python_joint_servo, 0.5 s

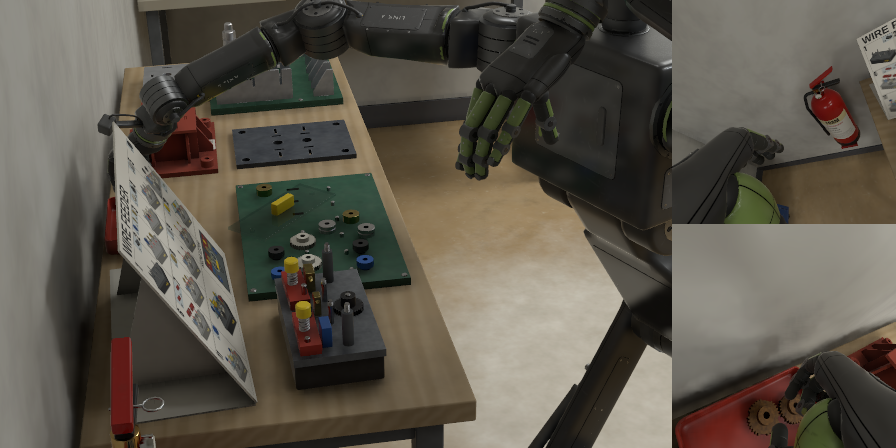R joints 93 59 -118 52 -105 57 -95, 551 -624 915, 10 12 -99, 21 -97 -10, 16, tips 17 25 107, 17 68 108, 6 44 74, -10 41 65, -21 39 59. L joints 128 54 -80 113 95 -100 60, 403 209 1279, 0 0 -100, -100 0 0, 96, tips 15 12 123, 21 -106 124, 4 -106 125, -13 -107 122, -28 -104 102. Torso joints 447. Base. Camera 1109 1028 1766, -45 -76 -47, -85 53 -4
right.servo_j([1.624, 1.023, -2.055, 0.909, -1.832, 0.998, -1.652])
right.gripper.move(0.016)
right.move_thumb(0.017, 0.025, 0.107)
right.move_index(0.017, 0.068, 0.108)
right.move_middle(0.006, 0.044, 0.074)
right.move_ring(-0.010, 0.041, 0.065)
right.move_little(-0.021, 0.039, 0.059)
left.servo_j([2.237, 0.938, -1.388, 1.968, 1.660, -1.750, 1.040])
left.gripper.move(0.096)
left.move_thumb(0.015, 0.012, 0.123)
left.move_index(0.021, -0.106, 0.124)
left.move_middle(0.004, -0.106, 0.125)
left.move_ring(-0.013, -0.107, 0.122)
left.move_little(-0.028, -0.104, 0.102)
torso.move(0.447)
base.move(0.000, 0.000, 0.000)

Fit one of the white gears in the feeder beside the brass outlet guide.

right.servo_j([1.811, 1.310, -2.132, 1.400, -2.039, 1.126, -1.455])
right.move_index(0.018, 0.068, 0.108)
left.servo_j([2.234, 0.941, -1.389, 1.972, 1.658, -1.747, 1.041])
torso.move(0.448)
